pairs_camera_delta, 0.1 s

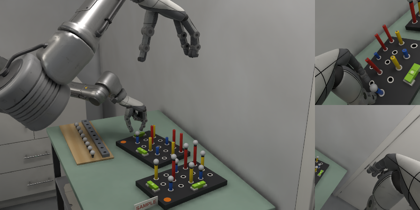R 18 -120 960, 0 93 36, 92 -14 37, 104, tips 9 -10 133, 25 112 135, 7 113 135, -11 113 131. L -86 97 1731, 1 93 36, -96 11 -26, 15, tips 15 -28 134, 16 -69 135, 7 -49 68, -11 -47 60. Base. Camera 792, 0 -93 -36

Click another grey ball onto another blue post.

R: position x=+0 y=+0 z=+0 | L: position x=-31 y=-14 z=-10 rotation rx=+0.0 ry=+0.4 rz=+0.3 grip=+1 thumb thumb_x=+0 thumb_y=-1 thumb_z=+0 index index_x=+0 index_y=-2 index_z=+0 middle middle_x=+0 middle_y=+2 middle_z=+7 ring ring_x=+0 ring_y=+3 ring_z=+7 | base forward=+0 left=+0 turn_left=+0.0
